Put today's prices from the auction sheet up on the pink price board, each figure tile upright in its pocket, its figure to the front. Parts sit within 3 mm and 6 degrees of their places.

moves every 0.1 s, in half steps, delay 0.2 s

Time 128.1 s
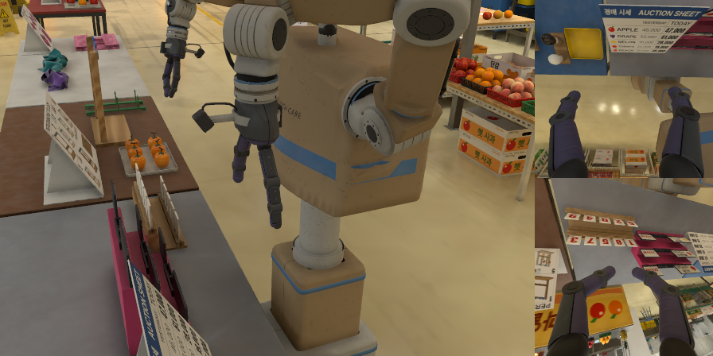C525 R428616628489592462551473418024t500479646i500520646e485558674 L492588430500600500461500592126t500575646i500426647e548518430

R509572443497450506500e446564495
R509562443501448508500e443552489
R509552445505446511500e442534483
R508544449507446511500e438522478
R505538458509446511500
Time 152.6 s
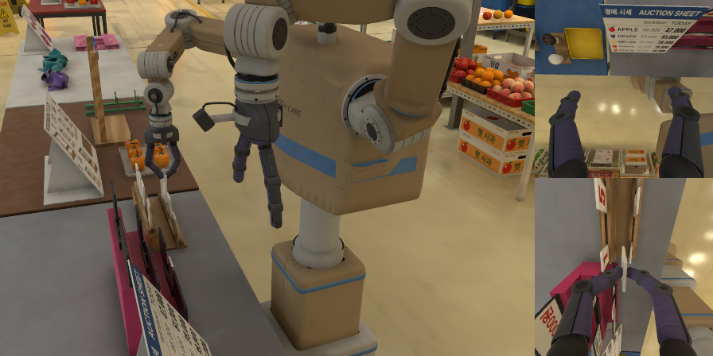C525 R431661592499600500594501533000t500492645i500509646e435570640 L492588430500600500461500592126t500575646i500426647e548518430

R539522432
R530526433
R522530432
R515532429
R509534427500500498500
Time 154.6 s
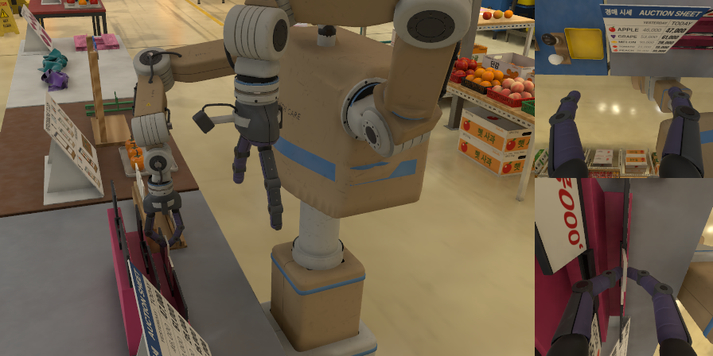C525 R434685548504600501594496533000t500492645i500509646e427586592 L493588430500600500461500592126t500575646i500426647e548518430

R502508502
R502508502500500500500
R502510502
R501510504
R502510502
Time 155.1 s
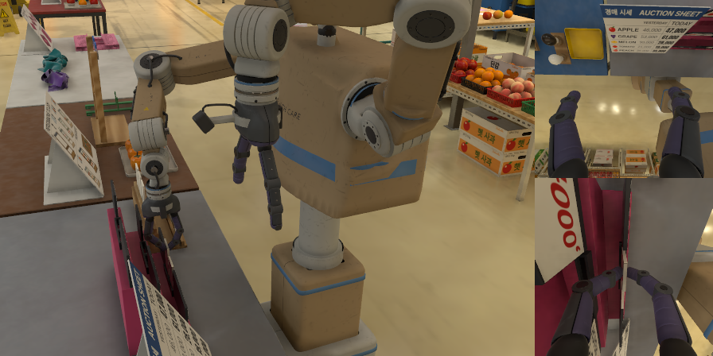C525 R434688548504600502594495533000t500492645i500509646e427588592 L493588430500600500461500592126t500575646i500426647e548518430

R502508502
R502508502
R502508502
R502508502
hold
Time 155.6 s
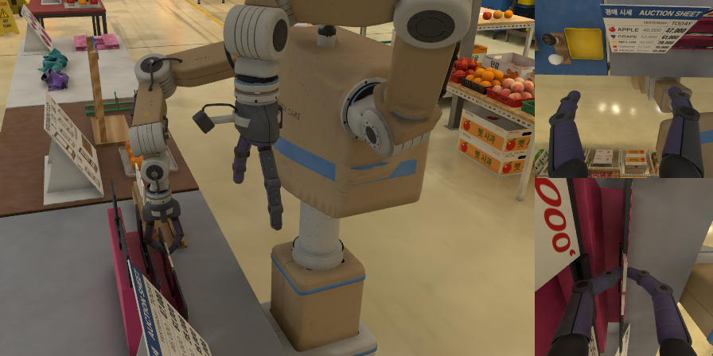C525 R434691548504600502594495533000t500492645i500509646e427590591 L493588430500600500461500592126t500575646i500426647e548518430

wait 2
Rt500504498i500492497
R502500502t500501500i500499500
Rt500498500i500502500
R504498502t500496500i500504500
R506494503t500489500i500510500
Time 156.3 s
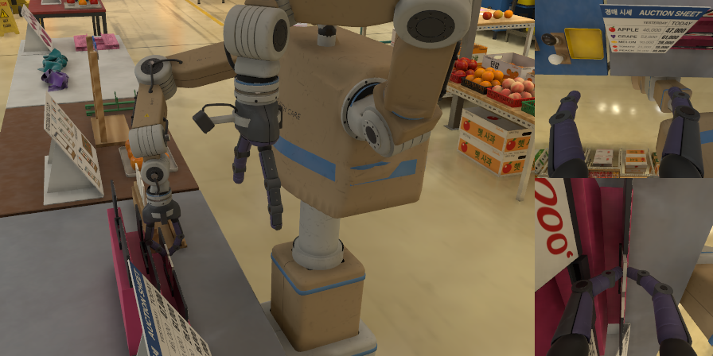C525 R434692548504600502594495533003t500491645i500510646e428590591 L493588430500600500461500592126t500575646i500426647e548518430

R505488505t500489500i500510500
R505472505i500507500
R503452504t500498500
R499426510t500500501
R493412521
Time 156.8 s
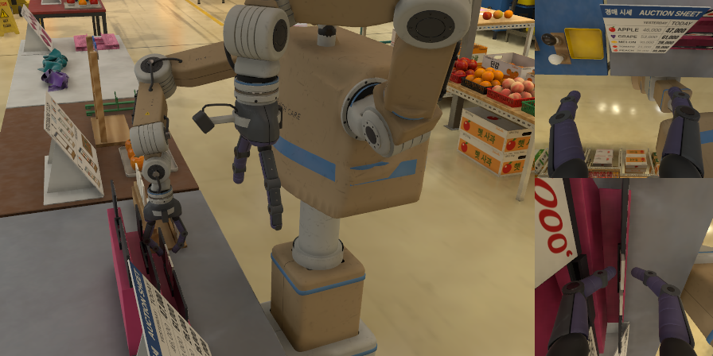C525 R435687549504600502594496533024t500479645i500520646e427587592 L492588430500600500461500592126t500575646i500426647e548518430

R484418544
R478436566
R472452579500500500500
R470468583e504468579
R469478587
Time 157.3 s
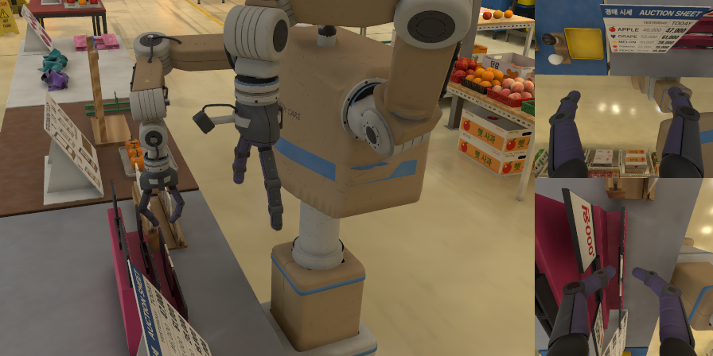C525 R431670559504600501594496533024t500480646i500520646e425575608 L493588430500600500461500592126t500575646i500426647e548518430

R469484587
R469490587500500502500
R467492591
R464494596
R464496600
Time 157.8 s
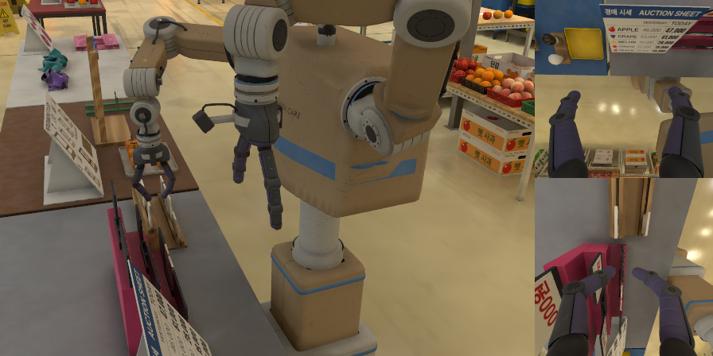C525 R422665581503600500594497533024t500480646i500520646e429571629 L492588430500600500461500592126t500575646i500426647e548518430

R461498604
R461500602502500502500
R463502602
R461504602500500502500e529500540
R461506604500500502500
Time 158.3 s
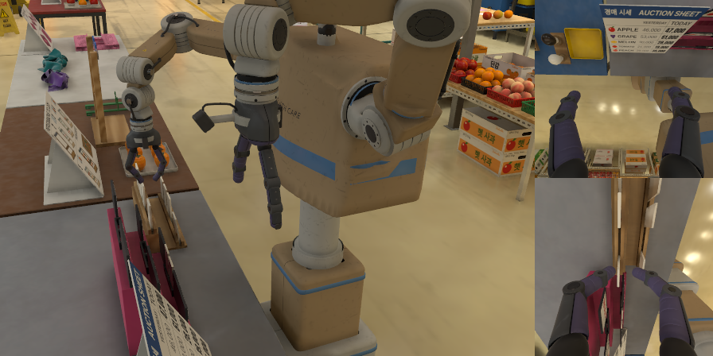C525 R411666609502600501594498533024t500480646i500520646e439572646 L492588430500600500461500592126t500575646i500426647e548518430

R461508604
R463510604501500504500
R461512602
R464516596
R468522583
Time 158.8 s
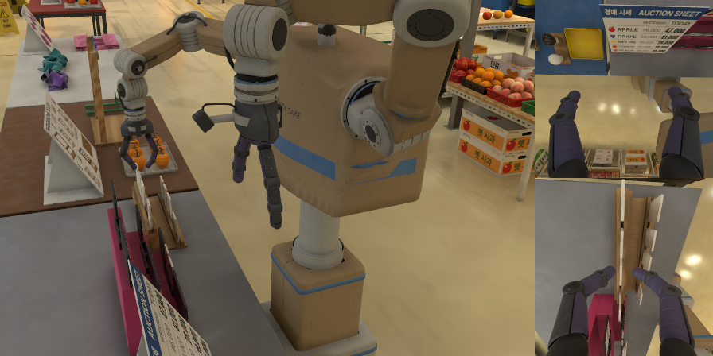C525 R401668634501600500594499533024t500480646i500520646e444574653 L492588430500600500461500592126t500575646i500426647e548518430

R479532558
R488540535501498504500
R497540512
R502532502500500502500
R502518498
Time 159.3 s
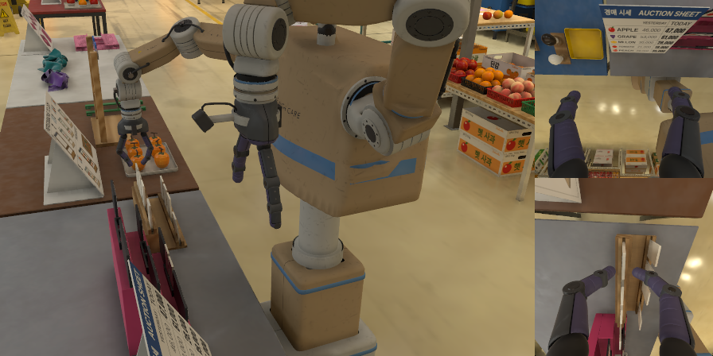C525 R394678650500600500594500534024t500480646i500520646e441579650 L492588430500600500461500592126t500575646i500426647e548518430

hold
hold
hold
hold
Rt500505500i500496500
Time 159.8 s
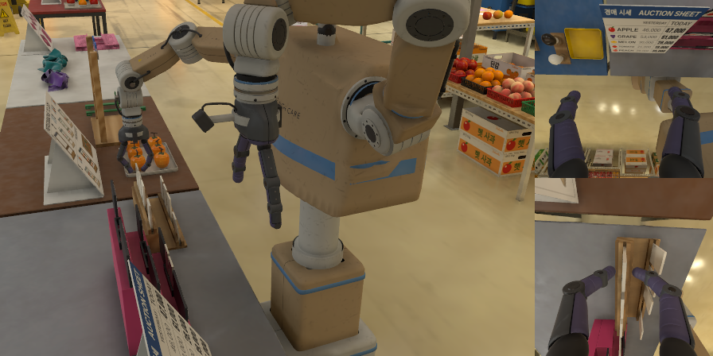C525 R394681650500600500594500534024t500480646i500520646e441580649 L492588430500600500461500592126t500575646i500426647e548518430

hold
Rt500505500i500496501
Rt500505500i500496500
Rt500505500i500495500
Rt500505500i500495500
Rt500505500i500495500
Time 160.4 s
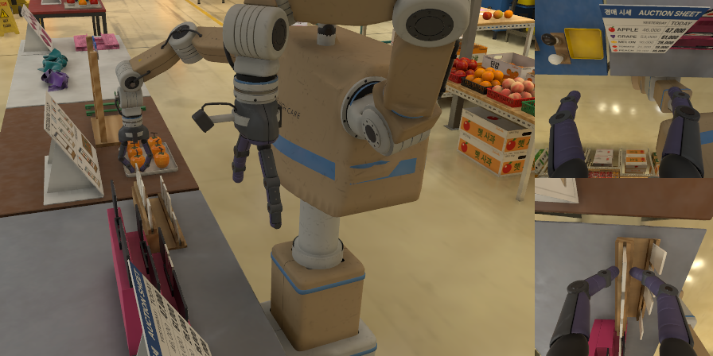C525 R394681650500600500594500534012t500487646i500515647e441580649 L492588430500600500461500592126t500575646i500426647e548518430

Rt500505500i500495500
Rt500505500i500495500
Rt500503498i500496498
Rt500506497i500489495
Rt500510494i500484491
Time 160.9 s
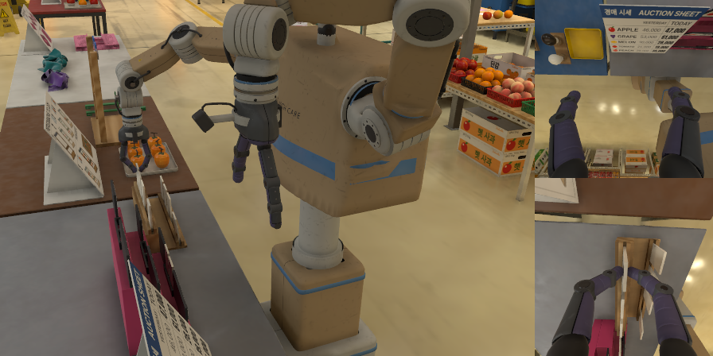C525 R394681650500600500594500534002t500493647i500511648e441580649 L492588430500600500461500592126t500575646i500426647e548518430

R504492499i500484492
R504474499t500511495i500484493
R508452499
R525428495
R544412489
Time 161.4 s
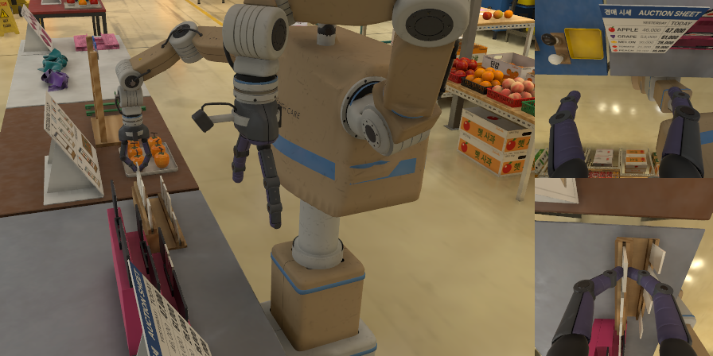C525 R394678650500600500594500534000t500493646i500509646e442578651 L492588430500600500461500592126t500575646i500426647e548518430

R556414469
R561422445
R559436427
R555446412
R550456405500500496500
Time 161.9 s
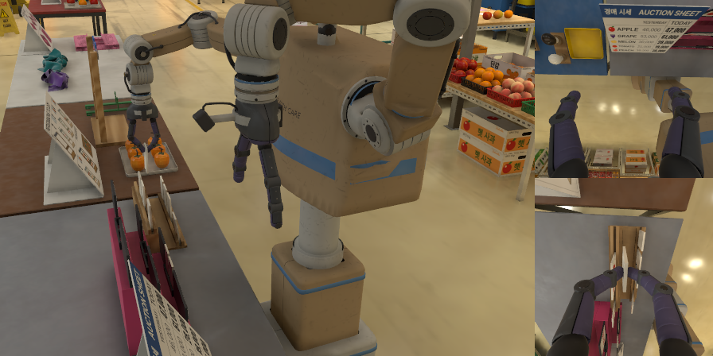C525 R407657640499600500594501534000t500493646i500510646e454572662 L493588430500600500461500592126t500575646i500426647e548518430

R548460401
R547466399e466462466
R543470394e457450452
R542472390e451450440
R537476392499500496500e450456433
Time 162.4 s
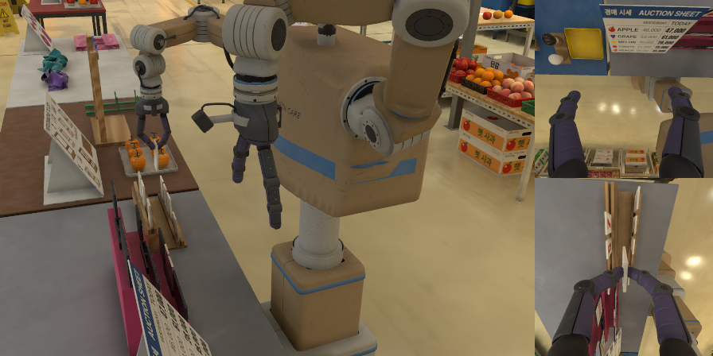C525 R418648615499600501594501534000t500493646i500510646e448565656 L492588430500600500461500592126t500575646i500426647e548518430

R535482395e453454426
R532484399e456454416
R528486407
R525488410
R523492414498502498500
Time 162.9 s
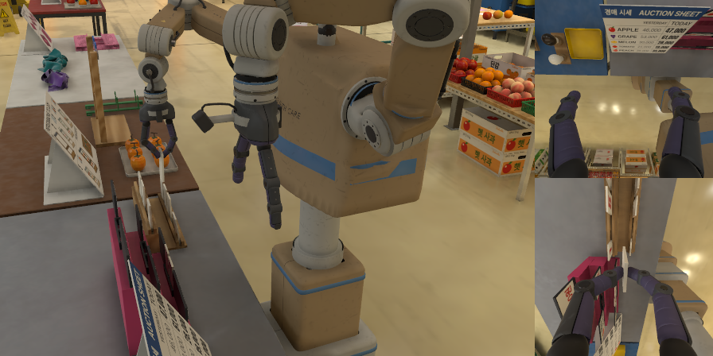C525 R426644592500600501594499534000t500493646i500510646e437554637 L492588430500600500461500592126t500575646i500426647e548518430

R520494418
R516496417500500498500
R514496419
R514500421
R512502421e494494419
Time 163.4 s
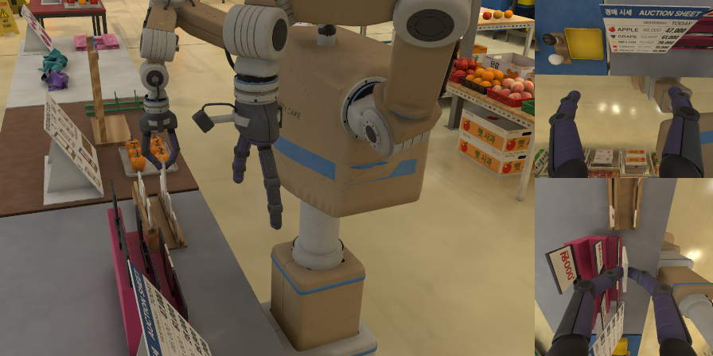C525 R430642570502600501594498533000t500493646i500510646e430551616 L492588430500600500461500592126t500575646i500426647e548518430

R510506419
R506508420498500500500
R502516418
R496524417
R487538422
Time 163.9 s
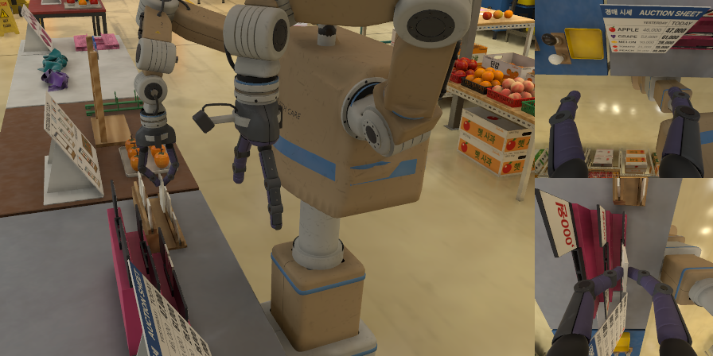C525 R432644548503600501594497533000t500493646i500510646e429552594 L493588430500600500461500592126t500575646i500426647e548518430

R480552431
R476562453498500500500
R475566473
R481556492
R490542501
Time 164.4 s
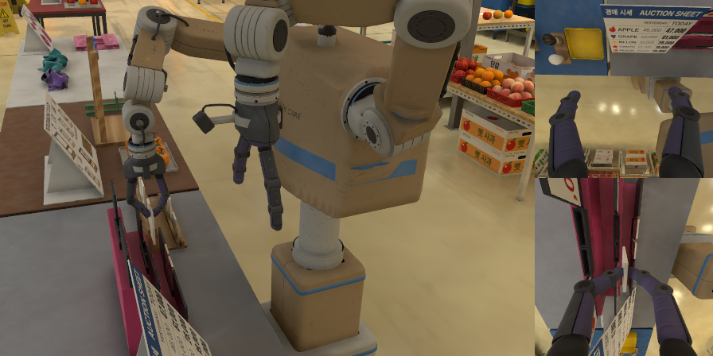C525 R427659530504600501594496533000t500493646i500510646e431563577 L493588429500600500461500592126t500575646i500426647e548518430

R498520504
R501506504500500502500
hold
hold
hold
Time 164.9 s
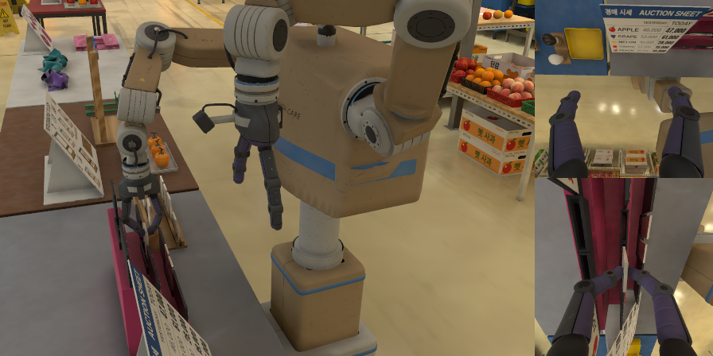C525 R426665530503600501594497533000t500493646i500510646e431567576 L493588430500600500461500592126t500575646i500426647e548518430

hold
R500496504
R499496506
R501498506
hold
hold
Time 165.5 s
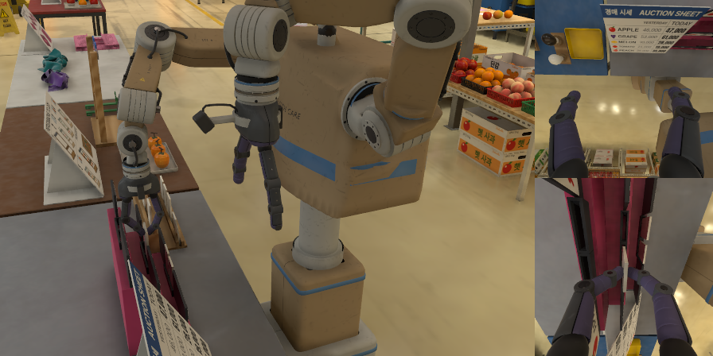C525 R426665530503600501594497533000t500493646i500510646e431567576 L493588430500600500461500592126t500575646i500426647e548518430

hold
R500498502
R498502500500500498500
R498506500
R500508502
R501506504
R501506504
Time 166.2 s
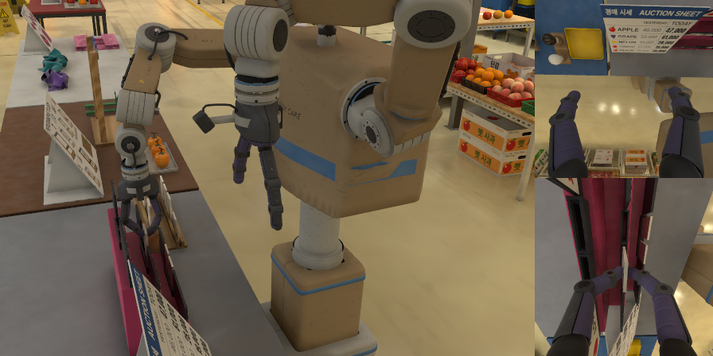C525 R425666530504600502594496533000t500493646i500510646e431568575 L493588429500600500461500592126t500575646i500426647e548518430

R501506504
R502508502
R502508502
R502508502
R502508502
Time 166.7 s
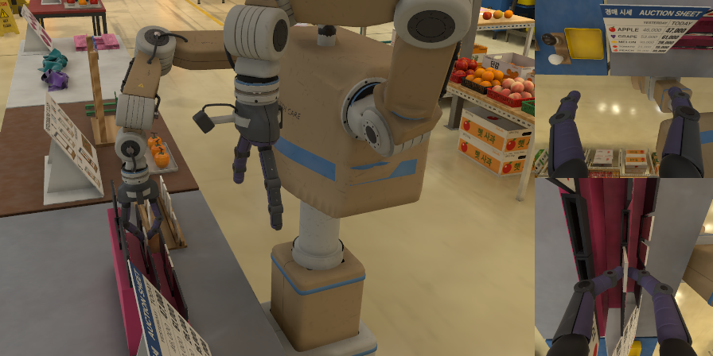C525 R425669530504600502594496533000t500493646i500510646e431570575 L493588429500600500461500592126t500575646i500426647e548518430

R501508504
R501506504
R502506502
R502506502
hold
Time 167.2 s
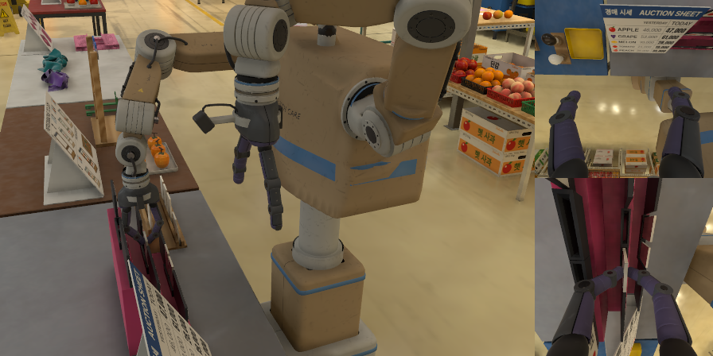C525 R425671530504600502594496533000t500493646i500510646e431572574 L493588430500600500461500592126t500575646i500426647e548518430

hold
Rt500508496i500486494
R501502504t500503499i500495498
R503500504t500499500i500501500
Rt500497500i500503500
R505496505t500495500i500504500
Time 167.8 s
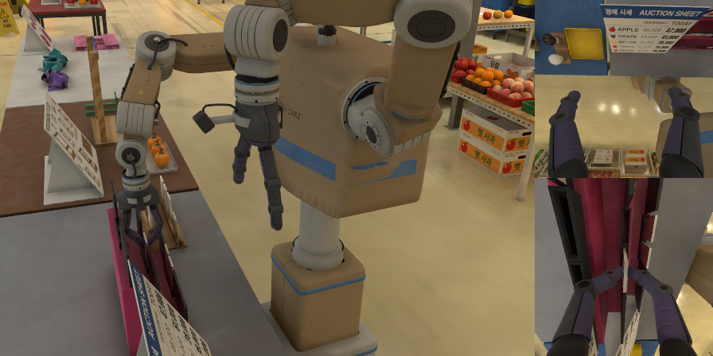C525 R425672530504600501594496533003t500492646i500511647e431572574 L493588429500600500461500592126t500575646i500426647e548518430

R507488505t500486500i500511500
R507470505t500489500i500508500
R505454509
R507448529
R507452555
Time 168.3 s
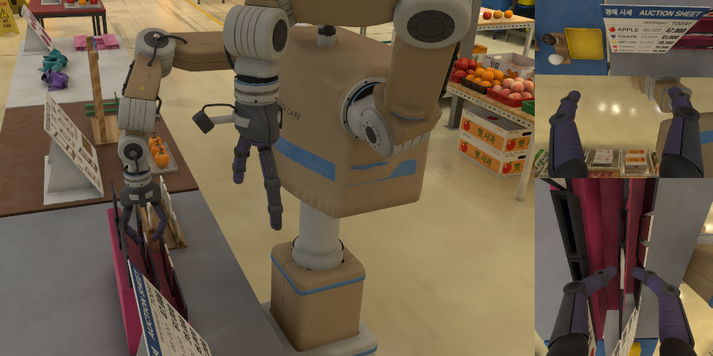C525 R426667530504600501594496533024t500479646i500520647e431569576 L493588429500600500461500592126t500575646i500426647e548518430

R502466579
R495478590
R490490596500500500500
R486496595
R485500593
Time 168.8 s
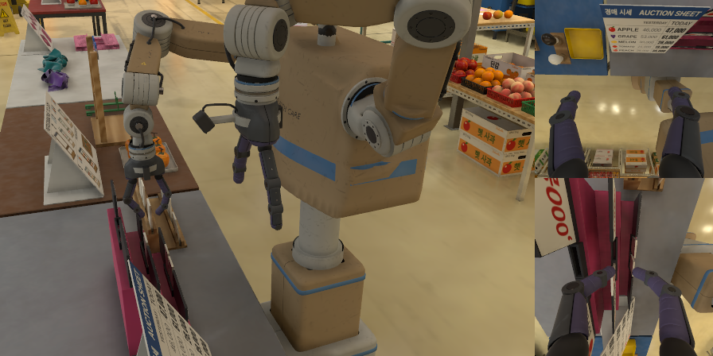C525 R426660549503600501594497533025t500479646i500520647e427563595 L492588430500600500461500592126t500575646i500426647e548518430

R483502593
R481506592500500502500
R478508594e511502574
R476510598
R474512598e519520579
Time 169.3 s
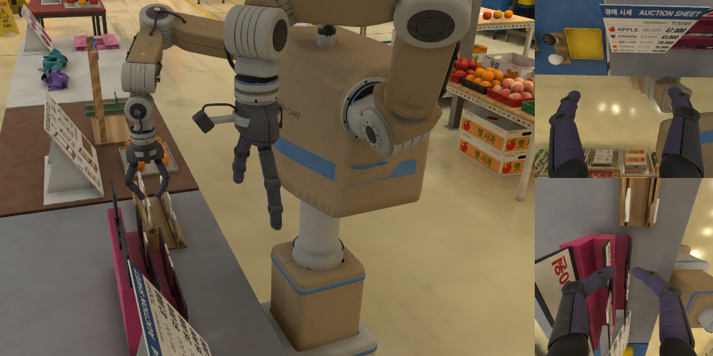C525 R420661573502600500594498533025t500479646i500520647e427563618 L492588430500600500461500592126t500575646i500426647e548518430

R471516601
R471520607500500502500
R469522607e533530575
R469524605
R469528601502500502500
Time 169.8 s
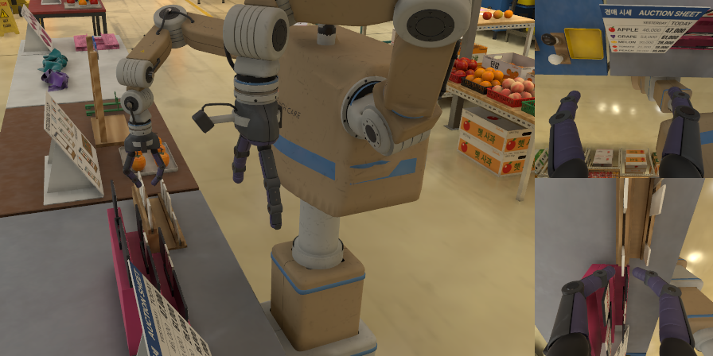C525 R411667602502600500594499533025t500479646i500520647e435568640 L492588430500600500461500592126t500575646i500426647e548518429

R470532595e523530541
R477538572
R486542545500500504500
R494538517
R499532506
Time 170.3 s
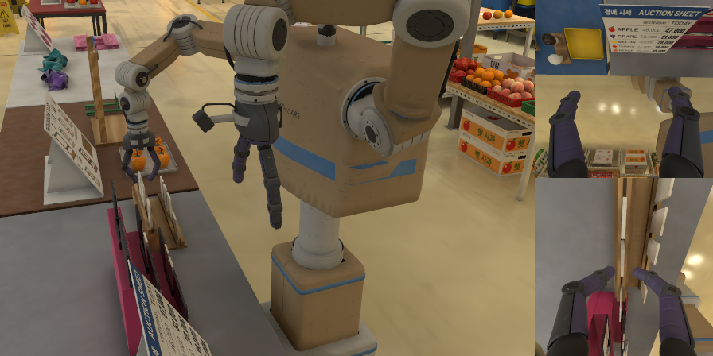C525 R405677621500600500594500533025t500479646i500520647e440576648 L492588430500600500461500592126t500575646i500426647e548518430

R502518498
hold
hold
hold
hold
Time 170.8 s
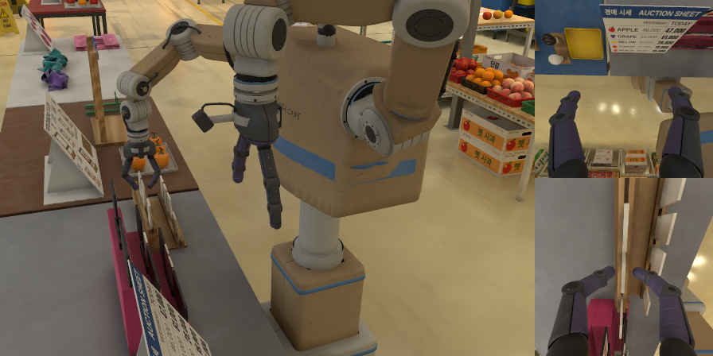C525 R405681621500600500594500533025t500479646i500520647e440578648 L492588430500600500461500592126t500575646i500426647e548518430

hold
R504496497
R505496495
hold
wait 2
Rt500505500i500495500
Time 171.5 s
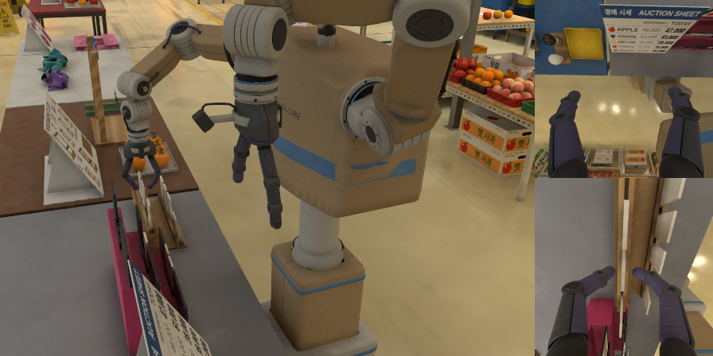C525 R405681620500600500594501533024t500479646i500520647e439578648 L492588430500600500461500592126t500575646i500426647e548518430

hold
Rt500505500i500495500
Rt500505500i500495500
Rt500505500i500495500
Rt500505500i500495500
Rt500505500i500495500
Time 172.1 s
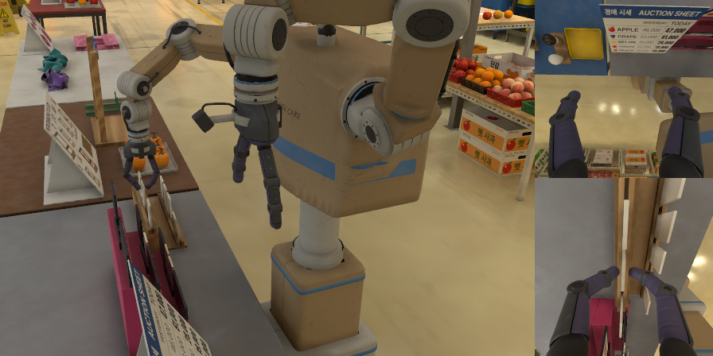C525 R405681620500600500594501533008t500488646i500513647e439578648 L492588430500600500461500592126t500575646i500426647e548518430

Rt500505500i500495500
Rt500505500i500495500
Rt500503498i500494497
Rt500506496i500488494
Rt500510494i500483491
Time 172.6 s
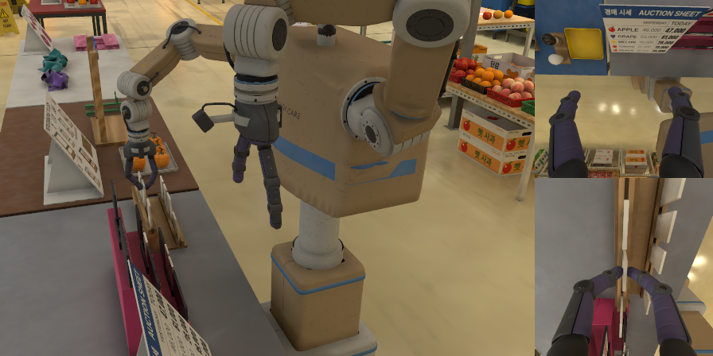C525 R405681620500600500594501533001t500491646i500509647e439578648 L492588430500600500461500592126t500575646i500426647e548518430

R502490498i500485492
R504470500i500485493
R513450496
R530440482
R547440461
R556448434502500498500
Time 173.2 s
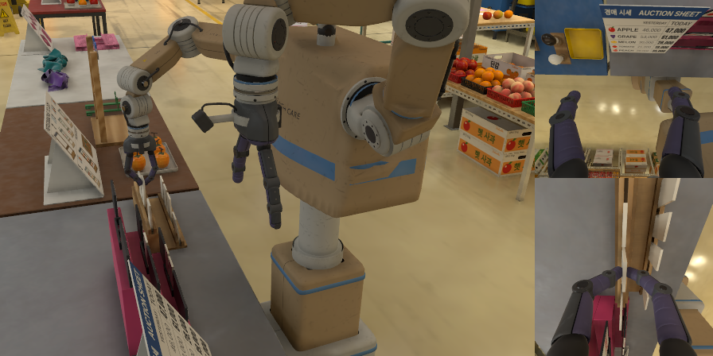C525 R406674620499600499594501533000t500492645i500508646e442575651 L492588430500600500461500592126t500575646i500426647e548518430

R555460412502500496500
R551468397e458480445
R547472393e454476432
R541476396
R534480399
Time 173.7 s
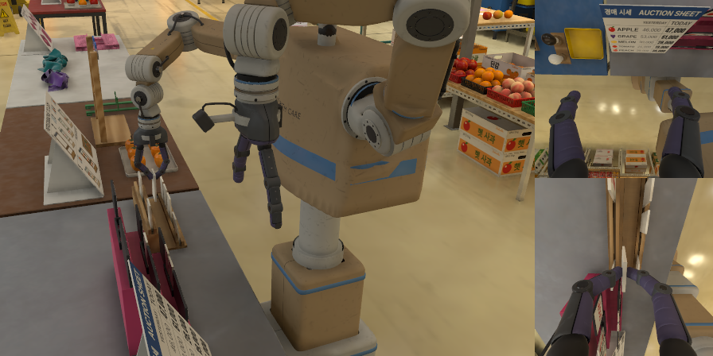C525 R419664600500600501594500533000t500492645i500508646e436570642 L492588430500600500461500592126t500575646i500426647e548518430

R530486407500500496500
R525486408
R519488412
R515490411498500498500e483482409
R511492413e492474404
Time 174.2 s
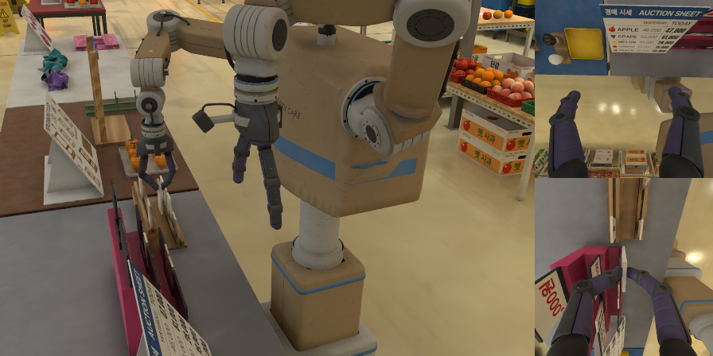C525 R427660573501600501594498533000t500492645i500508646e427568620 L492588430500600500461500592126t500575646i500426647e548518430

R503494412
R493498410
R482504417500500498500
R469512438
R466518462
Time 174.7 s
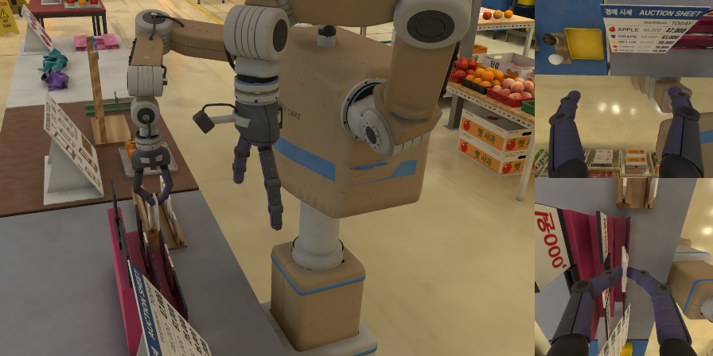C525 R426659549503600502594496533000t500492645i500508646e426565596 L493588430500600500461500592126t500575646i500426647e548518430

R476524481
R491524495
R498514504
R500504504
hold
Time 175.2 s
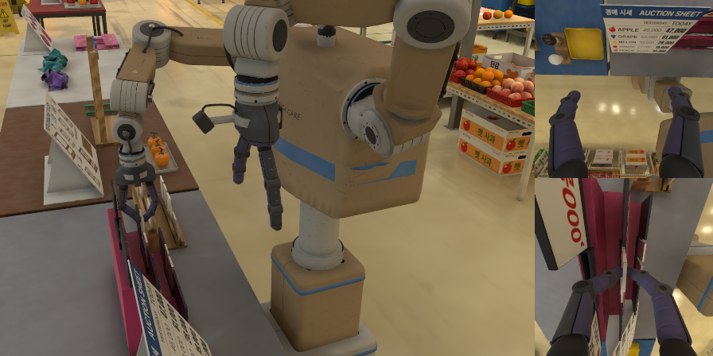C525 R421665543504600502594496533000t500492645i500508646e427569589 L493588430500600500461500592126t500575646i500426647e548518430

hold
hold
hold
R501498506
hold
hold
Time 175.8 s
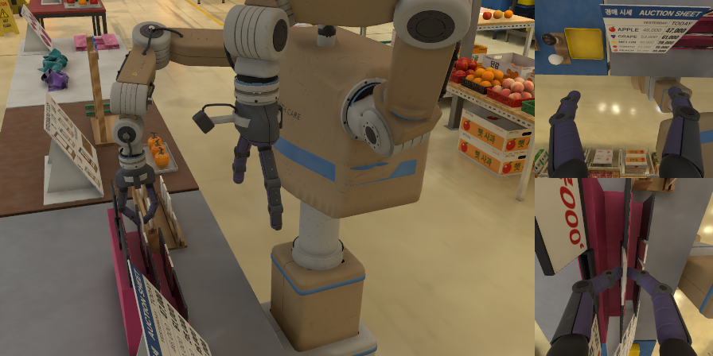C525 R421665544503600501594496533000t500492645i500508646e427569590 L493588430500600500461500592126t500575646i500426647e548518430

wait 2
R504500502
R503504504
R503508504
R502510502
R502510502
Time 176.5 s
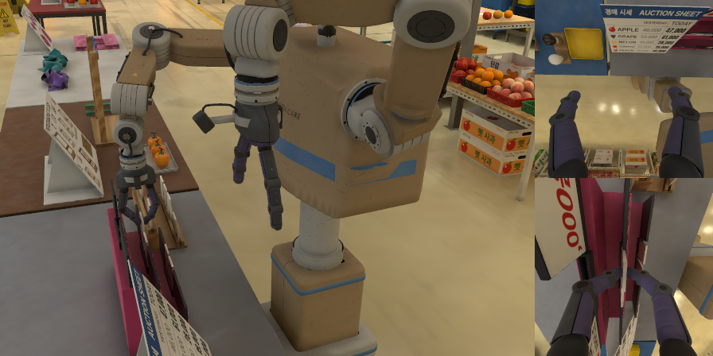C525 R421667544503600502594496533000t500492645i500508646e426570590 L493588430500600500461500592126t500575646i500426647e548518430

R502508502
R502508502
R502508502
R502508502
R502508502
